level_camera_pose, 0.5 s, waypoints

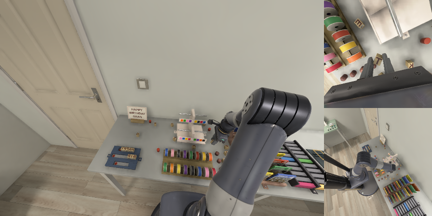R 344 639 407, -14 99 4, 27 0 96, 26. Base. Camera 730, 0 65 76, 100 0 0
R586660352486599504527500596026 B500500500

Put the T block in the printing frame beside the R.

R553646344490599507536497593001
